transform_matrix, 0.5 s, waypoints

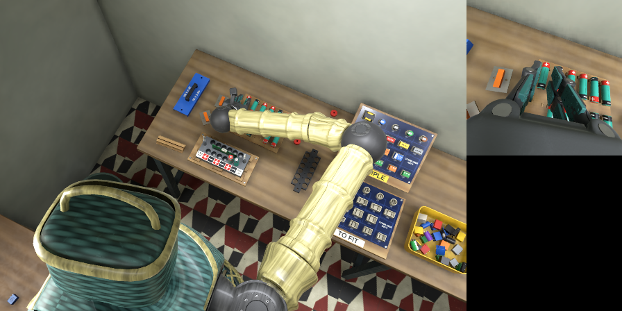R 773 36 863, 71 -8 -70, -11 -99 0, 22. Base. Camera 64 -168 2269, 33 11 -94, 34 -94 1
matrix: 0.700 -0.105 0.706 0.773 -0.072 -0.994 -0.076 0.036 0.710 0.002 -0.704 0.863; gripper: 0.022
base: 0.000 0.000 0.000

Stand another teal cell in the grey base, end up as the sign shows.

matrix: 0.699 -0.113 0.706 0.773 -0.079 -0.994 -0.081 0.033 0.710 0.001 -0.704 0.839
